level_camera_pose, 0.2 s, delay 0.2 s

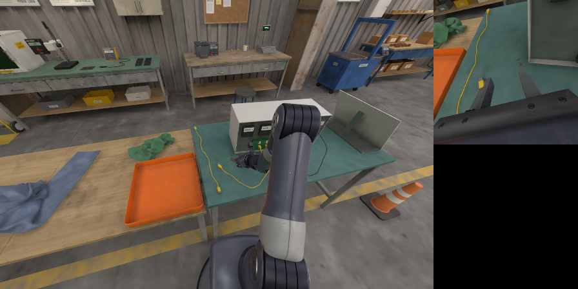R 118 670 567, -45 58 68, 84 0 55, 49. Base. Head 0 45. Camera 760, 0 70 71, 100 0 0
R529667392455558568584500555049 B500500500 E500500

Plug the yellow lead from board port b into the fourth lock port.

R510674387446558561574500567053 E501500
